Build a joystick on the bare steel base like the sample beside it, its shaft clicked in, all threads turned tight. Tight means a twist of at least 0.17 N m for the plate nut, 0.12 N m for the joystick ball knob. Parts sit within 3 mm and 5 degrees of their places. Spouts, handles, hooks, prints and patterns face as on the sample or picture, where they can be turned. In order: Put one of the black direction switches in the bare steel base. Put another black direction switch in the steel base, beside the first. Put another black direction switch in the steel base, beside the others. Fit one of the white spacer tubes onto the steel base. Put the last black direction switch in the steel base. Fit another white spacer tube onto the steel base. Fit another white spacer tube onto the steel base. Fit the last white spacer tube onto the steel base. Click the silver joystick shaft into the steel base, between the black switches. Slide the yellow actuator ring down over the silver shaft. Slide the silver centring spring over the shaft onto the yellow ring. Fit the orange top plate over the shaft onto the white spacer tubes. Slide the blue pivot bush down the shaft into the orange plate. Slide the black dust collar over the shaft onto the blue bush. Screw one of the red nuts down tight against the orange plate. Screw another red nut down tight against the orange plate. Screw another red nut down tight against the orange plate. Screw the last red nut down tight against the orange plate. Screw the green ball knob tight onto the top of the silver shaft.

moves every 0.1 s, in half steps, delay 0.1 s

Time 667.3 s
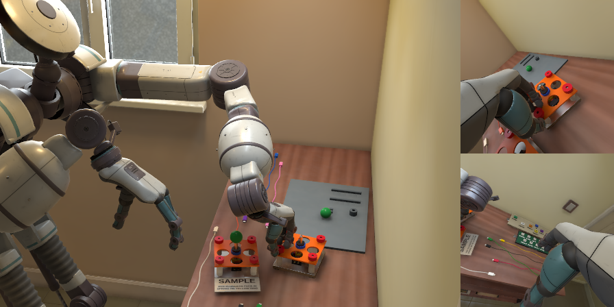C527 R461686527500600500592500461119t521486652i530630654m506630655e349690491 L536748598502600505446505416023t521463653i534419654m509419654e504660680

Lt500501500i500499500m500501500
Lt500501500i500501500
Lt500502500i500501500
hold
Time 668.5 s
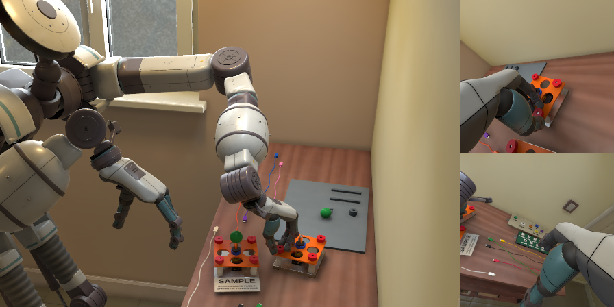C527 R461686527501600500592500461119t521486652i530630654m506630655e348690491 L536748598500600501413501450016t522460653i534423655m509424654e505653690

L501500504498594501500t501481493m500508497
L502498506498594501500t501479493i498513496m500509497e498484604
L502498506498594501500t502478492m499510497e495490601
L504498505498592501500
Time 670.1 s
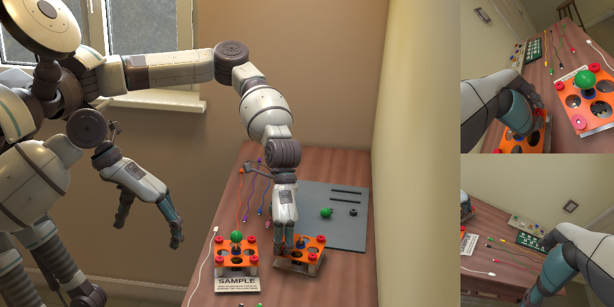C527 R461686527501600500592500461119t521486652i530630654m506630655e348690491 L537747599499600498494502600013t521458653i534424654m508425654e505660730

L500500500500554500500
L500500500500544500500t501490497i499507498
L500500500500516500500t500496499i500503499m500502499
L498500501500486500500t500500501i500499500m500499500e500484506
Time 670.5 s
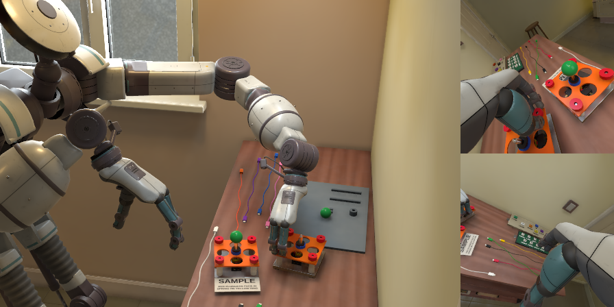C527 R461686527501600500592500461119t521486652i530630654m506630655e348690491 L537747599499600498528502596013t521458652i534424655m508425654e506672727

L496498501502460499500t500501500
L498498501502446499500i500499500m500499500
L498498501500440500500t501501499i500499500m500499500e494436519
L498498501498442501500t501502500i500497500m500498500
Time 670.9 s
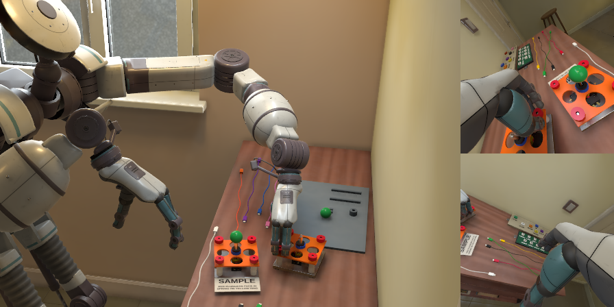C527 R461686527501600500592500461119t521486652i530630654m506630655e349690491 L537747599499600499500501600017t521460653i534422655m508423654e505666729

L498498501500444500500t501505500i499495500m500496500
L498504501500446500500t500506500m500495500e497466499
L496504499499448498500t500504500i500498500m501495500e499508509
L496504501499444498500m501498500e501540515
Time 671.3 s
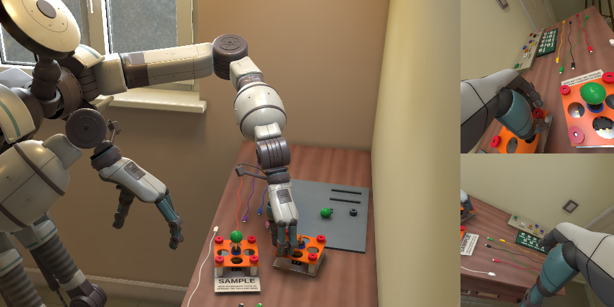C527 R461686527501600500592500461119t521486652i530630654m506630655e348690491 L536747599499600499462501593027t521465653i533417655m508418654e504655730

L499500503496438495500m501501500
L498498501495434491500i500501500
L497496499494430489500
L494496496494424489500e508522463
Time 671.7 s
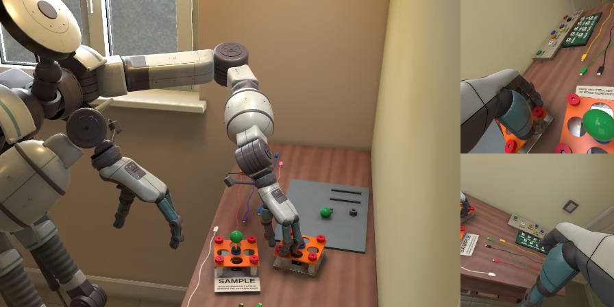C527 R461686527501600500592500461119t521486652i530630654m506630655e349690491 L536747600502600496427504568028t521466653i534417655m509418654e505662732

L494498496497418491500
L496498495499412492500e513512411
L495502493503408497500
L497500492504406499500e508506378
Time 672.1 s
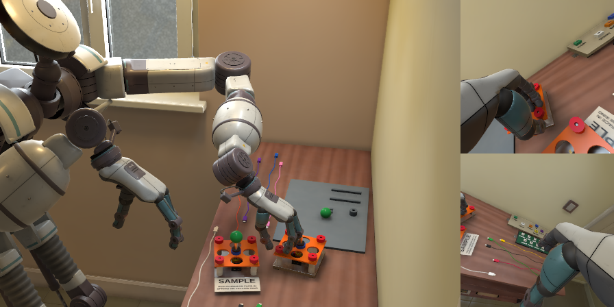C527 R461686527500600500592500461119t521486652i530630654m506630655e348690491 L536747599509600496402509517028t521466653i534418655m509418654e506666721

L497500492504406499500e503502374
L500500494504404499500e497508376
L500500494504404501500e491496378
L501502496504410501500e486470382
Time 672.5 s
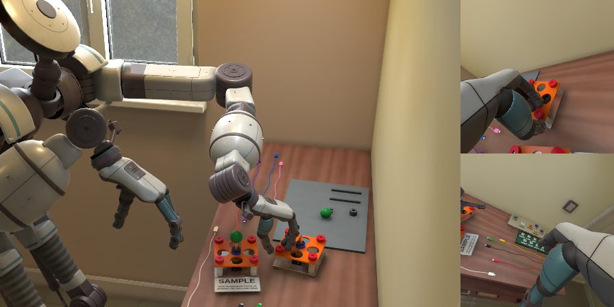C527 R461686527500600500592500461119t521486652i530630654m506630655e349690491 L536747598508600503412508453027t521466653i534418655m509418654e507668699

L504496494504418501500i500502500e481450392
L504498499498434505500e484452431
L504502501487452511500t501494499i499504499m499503499e491460469
L504502505488474508500t500499501i500501500m500502501
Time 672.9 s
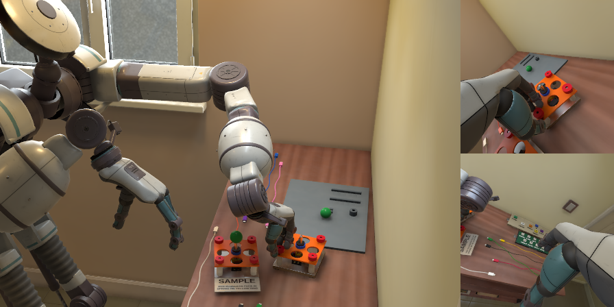C527 R461686527500600500592500461119t521486652i530630654m506630655e349690491 L536748598503600505447506416027t521466653i534420655m509418654e504661680

Lt500497500i500502500m500502500
L500500500499500503500t501492498i500504499m500504499
Lt500501500i500499500m499500500
L499500498m500499500
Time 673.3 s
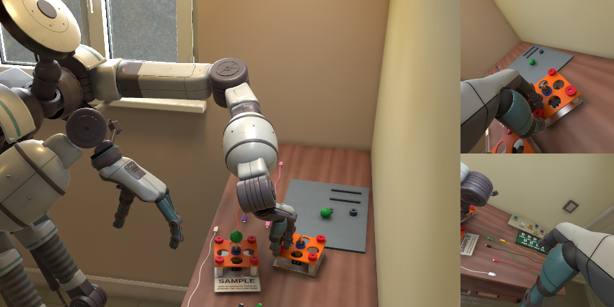C527 R461686527501600500592500461119t521486652i530630654m506630655e348690491 L537748598499600501453500412018t522461652i534423654m509422654e504659680

Lm500498501
Lt500501500i500501500m500501500
L501500502500512500500t500496500i500505500m500504500e500488506
L500498500499528498500m500505500
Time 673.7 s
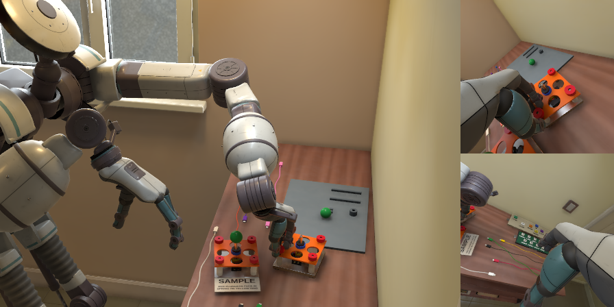C527 R461686527501600500592500461119t521486652i530630654m506630655e348690491 L536748598499600501453500412023t521464653i534421655m509421654e504659680

L498498501499550498500i500505500m500504500
L496500501500568500500t500497499i500503499m500502499e507474550
L499498503500582500500t501483495i498510497m500508497
L499498503500590500500t503470488i497517493m499513493e506466583
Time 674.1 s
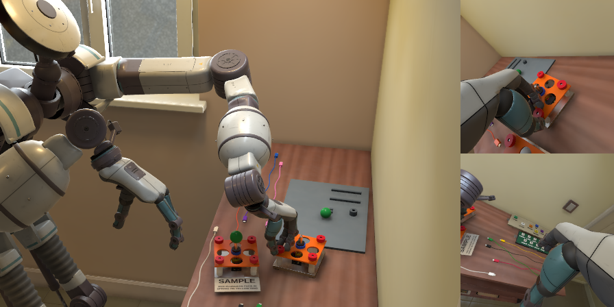C527 R461686527501600500592500461119t521486652i530630654m506630655e348690491 L536748598500600501423501436016t522461653i534423655m509424654e505654686

L499498504498594501500t504466485i497520492m499515492
L499498504498596501500t503467486m499514493e502476601
L502498506498596501500i496520493m499515494
L502496506498594501500e496488597
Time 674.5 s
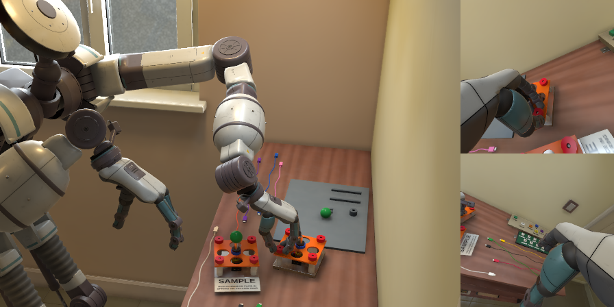C527 R461686527501600500592500461119t521486652i530630654m506630655e348690491 L536748599501600501400501496011t523457652i535425654m508426653e506649702

L504496505498590501500i496519493
L504498505498586501500t502469487m500513493e492494579
L504498505497580503500t502471488i497518493m500512494
L505498502497572503500t501472489e492488543
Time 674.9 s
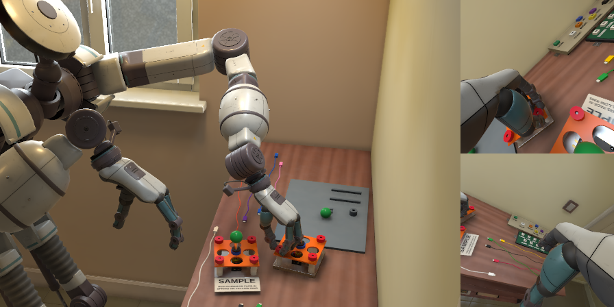C527 R461686527501600500592499461119t521486652i530630654m506630655e348690491 L536748599501600500417501555011t523457652i535425655m508427653e505648719

L503498503499564503500t501474490i496516494m500511495
L503498503498558501500
L503498503498554501500t501475490
L503498501499550503500t501475491e499496503
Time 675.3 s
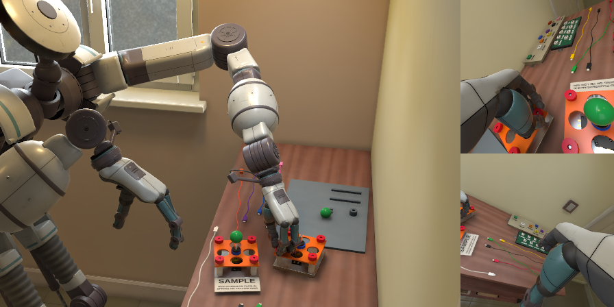C527 R461686527501600500592500461119t521486652i530630654m506630655e349690491 L536748599500600499448501586011t523457652i535425655m508427653e504645726

L503498501501546502500e503528509
L503498501501546502500m500511495e506566523
L503500501499548503500
L503498501499552503500
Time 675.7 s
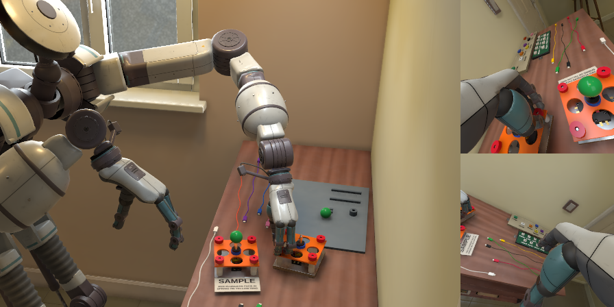C527 R461686527501600500592500461119t521486652i530630654m506630655e348690491 L536747599500600499479501598011t522457652i535425655m508426654e504651728

L503498501498554501500t500476491i497515494m500510495
L503500501500554500500e505560485
L501500502500548500500
L500500500501528502500
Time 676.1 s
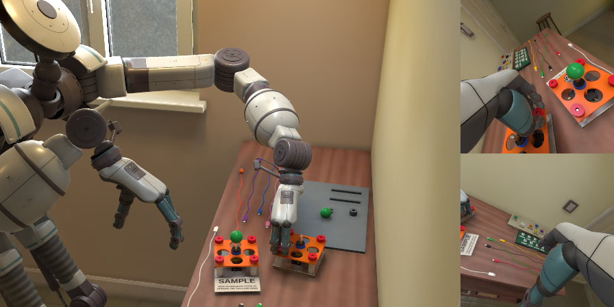C527 R461686527501600500592500461119t521486652i530630654m506630655e348690491 L537747599500600498516502599011t522457652i535425654m508426654e505665729

Lt501475490i496516494m500512495
hold
L501498502500500500500
hold
hold
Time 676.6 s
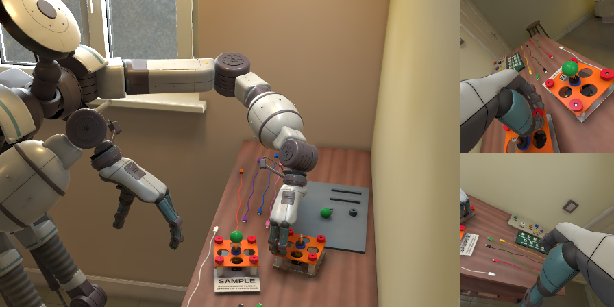C527 R461686527501600500592500461119t521486652i530630654m506630655e348690491 L537747599499600498524502597011t522457652i534425654m508426654e506669726

Lt501478492i497514495m500510496
L501498502500496500500t500491497i499506498m500504498
L501496502500486500500t500501500i500499500m499500500
L498496501500474500500m500499500e498466511
L498496501502458499500t500501500
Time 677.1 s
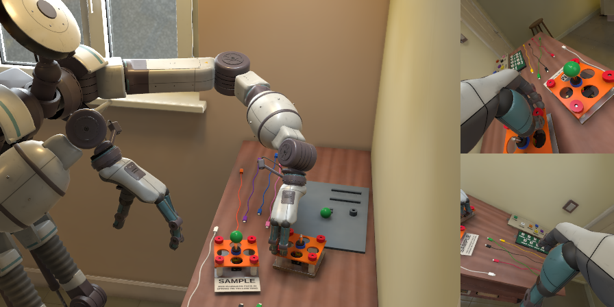C527 R461686527501600500592500461119t521486652i530630654m506630655e348690491 L537747599499600498518502598014t522458652i535423655m508424654e506668727

L500496500501446497500t500501500i499500500m501500500
L500496500499442498500t500502500i499499500m500499500
L500496500497446499500t500506500i499495499m500495499
L498500501498450501500t500506500i499495499m500493499e494442494
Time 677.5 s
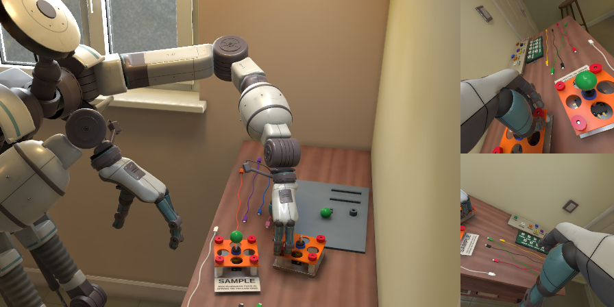C527 R461686527501600500592500461119t521486652i530630654m506630655e348690491 L537747599499600499482501598018t521460652i535421655m509423654e505656729

L496502499498452501500i499496499m500495500e497482503
L496504499499452498500t500502501i500498500m500499501e501526515
L496504501497446497500i500500501e503566522
L498500501494440496500
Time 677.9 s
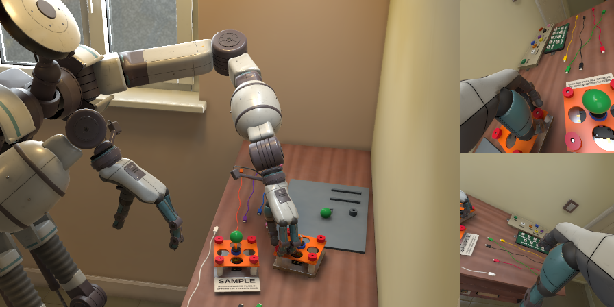C527 R461686527501600500592500461119t521486652i530630654m506630655e348690491 L536747599500600498451502587028t521466653i534417654m509417654e504652730

L498498501494434494500i500501500
L497494497495430491500
L494498496497422491500
L494500496497416492500e513520428
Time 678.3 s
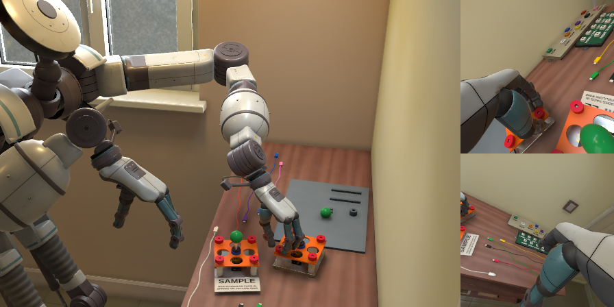C527 R461686527501600500592500461119t521486652i530630654m506630655e349690491 L536746599505600495417507555027t521466653i534418654m509418654e505661730

L496500495501412496500
L498500494503410497500e511512392
L498502494504408499500e507508381
L497502492504408501500e501504377
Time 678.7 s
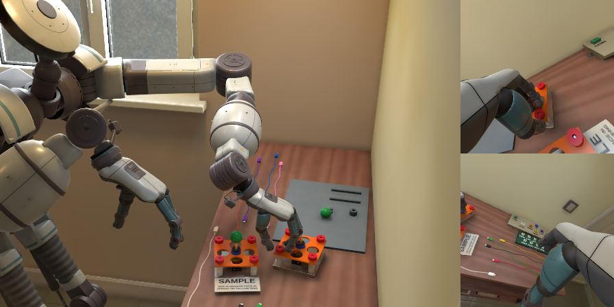C527 R461686527500600500592500461119t521486652i530630654m506630655e349690491 L536746599510600498400510498027t521466653i534418654m509418654e507665715

L498500494504406501500e496512381
L500500494504408501500e490496381
L501502496504412501500e484470383
L503498497503420501500t500498500i500501500m500501500e480450395
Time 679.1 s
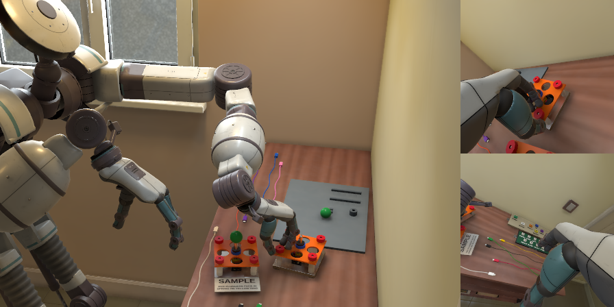C527 R461686527500600500592500461119t521486652i530630654m506630655e349690491 L536747598508600505421509439027t521466653i534418654m509418654e507667692

L502500499494436506500i499500500e485454433
L503502503487454511500t501494499i500502500m500503499e494474477
L504504505487474511500t500499500m500501500
hold
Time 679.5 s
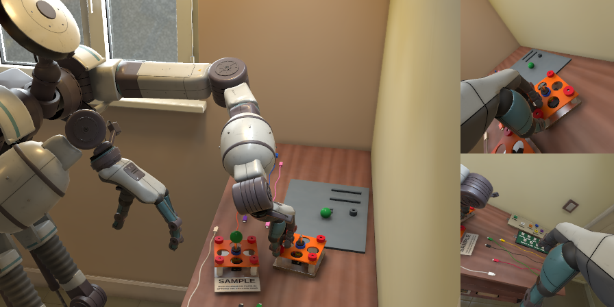C527 R461686527501600500592500461119t521486652i530630654m506630655e349690491 L537747598501600502452502413023t522463653i533419654m509420654e504658679

Lt500502500
hold
Lt500501500
hold
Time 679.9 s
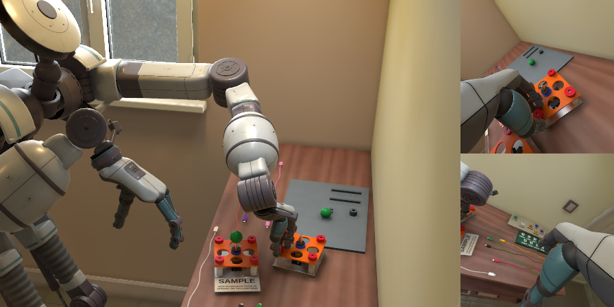C527 R461686527501600500592500461119t521486652i530630654m506630655e349690491 L537748598500600500453500412024t521464653i534420654m509420654e504659680

Lt500499500m500501500
L498500501500508500500t500495500i500504500m500505500
L496500499500520500500
L496500501500534500500t500495500i500504500m500505500e503480520
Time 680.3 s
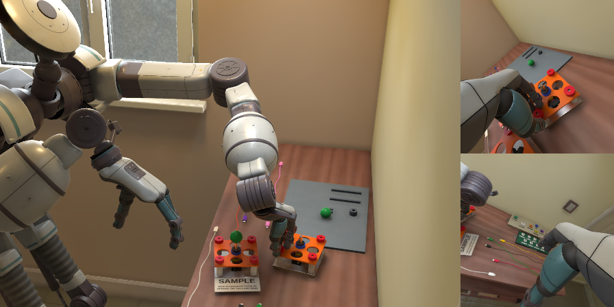C527 R461686527501600500592500461119t521486652i530630654m506630655e349690491 L537748598500600500450500413020t521462653i534421654m509422655e504659680

L497500503500546500500t500495500i500499500m501500500
L499498503500554500500t501489497i499506499m500505498
L499500503500556500500t502475491i498513496m499511495
L501500502500554500500t504466485i497519493m499517492e504478547
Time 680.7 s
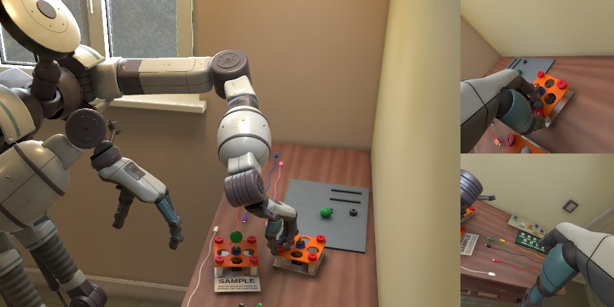C527 R461686527501600500592500461119t521486652i530630654m506630655e348690491 L536748598500600501425500434014t522458653i534422655m509424654e505655686

L501500502500554500500t503469486
L501498504498554501500t503469487i497518494
L501498504498554501500e502482561
L501498504498554501500i497517494
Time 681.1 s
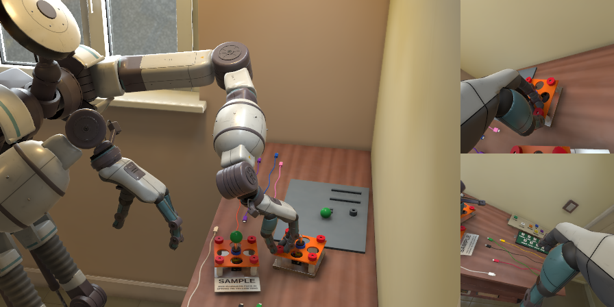C527 R461686527501600500592500461119t521486652i530630654m506630655e348690491 L536748599500600501406500467012t523457653i534424654m509426654e506651696

L503498503500554500500t502470488i497516494m499514494
L503498503498554501500t502472489i497515495m499513495e499492558
L503498503498556501500t501473490m499512495
L503498503498556501500t501474490i497514495
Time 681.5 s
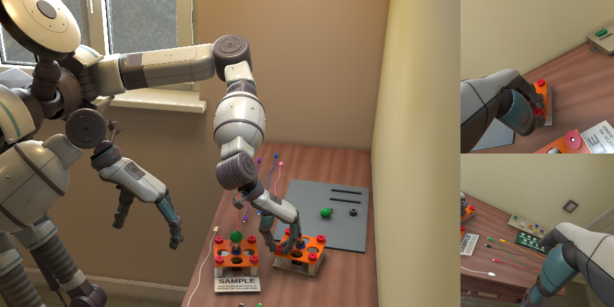C527 R461686527501600500592500461119t521486652i530630654m506630655e348690491 L536748599500600500400500504012t523458653i534424654m509427654e506649706

L503498503498554501500t501475491i497514495m499511495e496496556
L503498503498554501500t501476491i497513495
L503498503498554501500m500510495
L503498503498554501500e494494542
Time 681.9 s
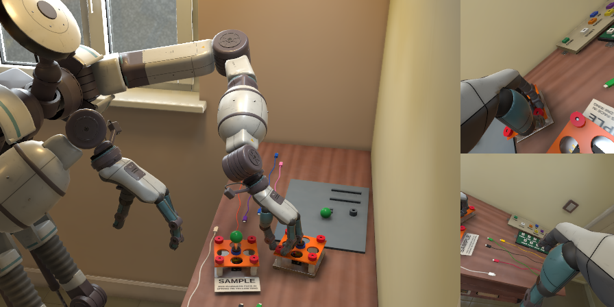C527 R461686527501600500592500461119t521486652i530630654m506630655e349690491 L536747599501600500409501542012t522458653i534424654m508427654e505648717

L505498502498554501500
L504498501499554503500
L503498501501554502500t501474490i498515495m499511495
L503498501501554502500e495484515
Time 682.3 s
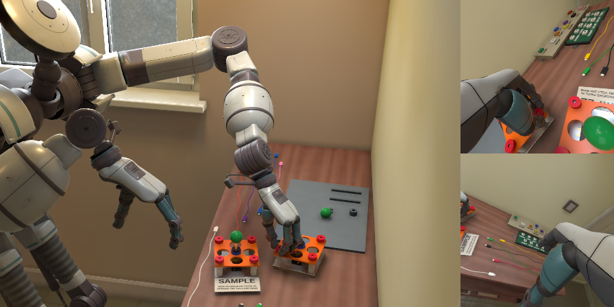C527 R461686527501600500592500461119t521486652i530630654m506630655e349690491 L536748599500600499431501573012t523457653i534424654m509426654e504647724

L503498501498554501500
L503498501499552503500
L502498499499550503500
L502498499499550503500e507562519
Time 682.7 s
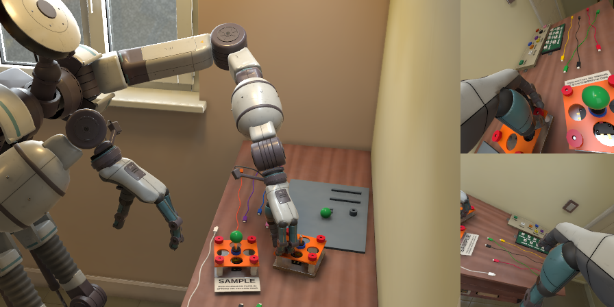C527 R461686527501600500592500461119t521486652i530630654m506630655e348690491 L536747599500600499463501593011t522457653i535424654m508426654e504646726

L502498499498552501500
L503498501498554501500
L502498499500556500500
L502498499501556502500
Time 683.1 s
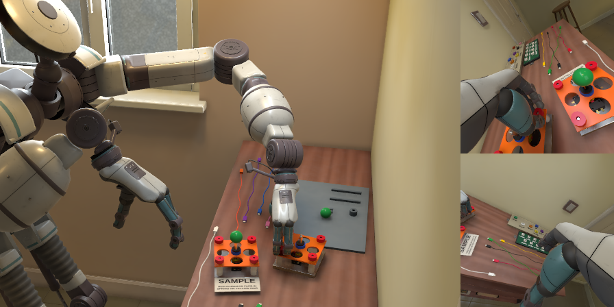C527 R461686527501600500592499461119t521486652i530630654m506630655e349690491 L537747599500600498498502600011t522457653i535424654m508426654e505659730

L502500499501554502500e505550473
L500500500501542502500t501475491i497514495
hold
hold
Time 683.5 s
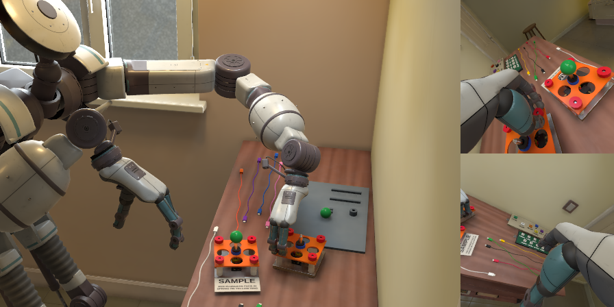C527 R461686527501600500592500461119t521486652i530630654m506630655e349690491 L537747599499600498530502595011t522457653i534424654m508426654e506670726

hold
hold
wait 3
L499498503t501480493i498511496m500509496
L499498503499496498500t500492498i499504499m500504499
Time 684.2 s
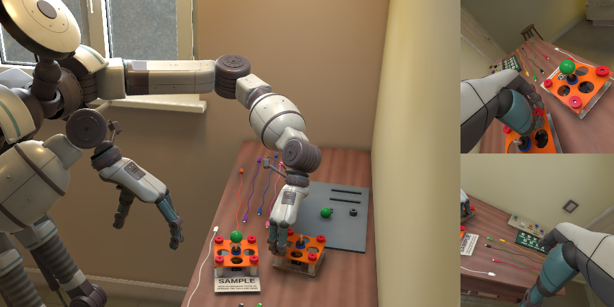C527 R461686527501600500592500461119t521486652i530630654m506630655e348690491 L537747599499600498530502595012t521457653i534424654m508426654e506670725

L499496503499486498500t500501500i500499500m500501500
L498494501500472500500m500499500
L498496501500456500500t500501500i500499500e495456523
L498498501500444500500m500500499
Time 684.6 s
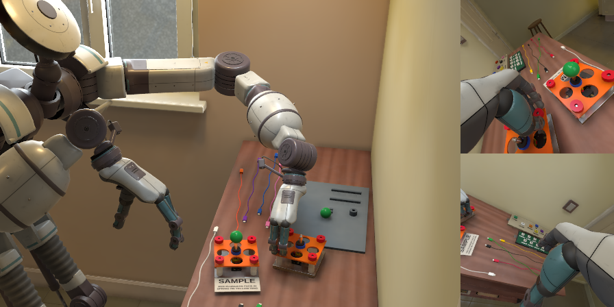C527 R461686527501600500592500461119t521486652i530630654m506630655e348690491 L537747599499600498518502598016t521460653i535422655m508424655e506668727

L500496500500442500500t501502500i500498500m500498499
L500498500500444500500t501507500i499494500m500494499e493422498
L500498500499448498500t501508500i499493500m500494500
L496500501499450498500t500505500e494452496
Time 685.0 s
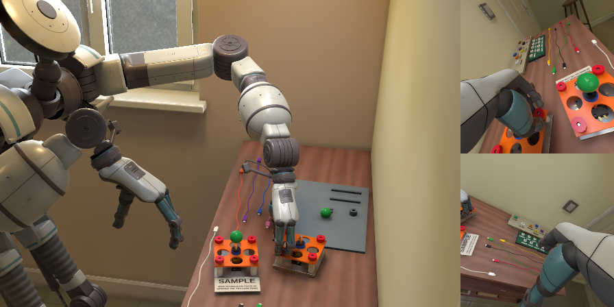C527 R461686527501600500592500461119t521486652i530630654m506630655e349690491 L537747599499600499479501598024t522463653i534419655m508420654e505655729

L494502500499452498500i499500500m501499500e498498507
L496504501497448499500t500499500i500503500e502546523
L497502499495442498500e503568522
L498502501494436494500
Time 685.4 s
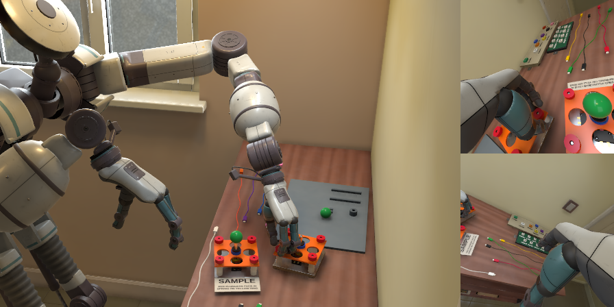C527 R461686527501600500592500461119t521486652i530630654m506630655e348690491 L536747599500600498446502584029t522467653i533417655m509418654e504652730

L497496499495432491500
L497494497495426491500
L494498496497420491500e512522443
L494500496499414492500
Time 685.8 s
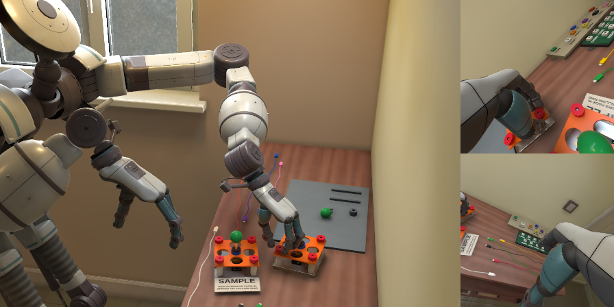C527 R461686527501600500592500461119t521486652i530630654m506630655e349690491 L536746599506600495413508549028t522466653i534418655m509418654e505662729

L496502495502408495500e513512392
L497502492502404499500e509510380
L497500492504404501500e504500372
L498502494504404501500e498510374
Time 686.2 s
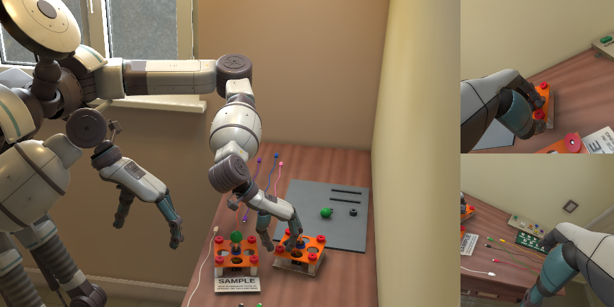C527 R461686527500600500592500461119t521486652i530630654m506630655e349690491 L536746599510600499401509488028t522466653i534418655m509418654e507665711

L498502494504404501500e492500380
L501500496504408501500e486476380
L502498495504414501500i500501500e480454388
L504500499498430505500e483454421
